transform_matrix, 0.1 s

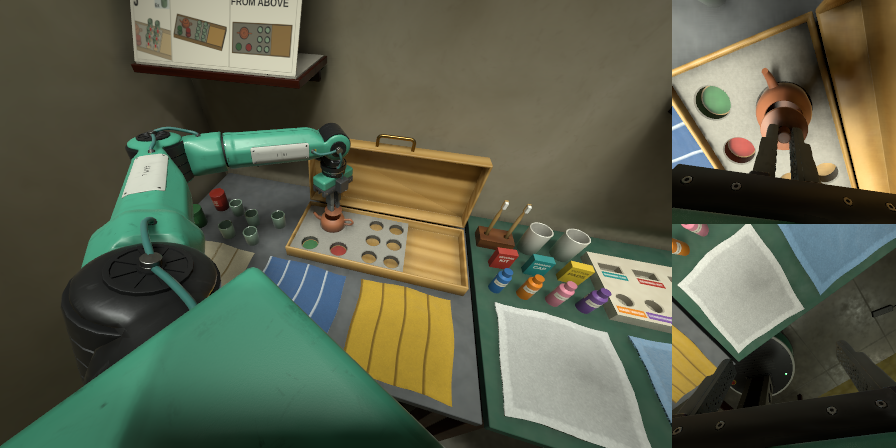R 512 -301 306, 0 0 -100, 0 -100 0, 110. L 535 460 106, -1 0 -100, 100 -6 -1, 13. Base. Head 43 46. Camera 111 55 630, 51 47 -72, 68 -73 0
right matrix: 1.000 0.000 -0.002 0.512 0.000 -1.000 0.000 -0.301 -0.002 0.000 -1.000 0.306; gripper: 0.110
left matrix: 0.055 0.998 -0.012 0.535 0.998 -0.055 -0.004 0.460 -0.005 -0.011 -1.000 0.106; gripper: 0.013
base: 0.000 0.000 0.000
head: 0.749 0.801

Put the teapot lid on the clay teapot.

right matrix: 1.000 0.000 -0.002 0.512 0.000 -1.000 0.000 -0.300 -0.002 0.000 -1.000 0.306
left matrix: 0.056 0.998 -0.010 0.536 0.998 -0.056 -0.005 0.461 -0.005 -0.009 -1.000 0.103; gripper: 0.011
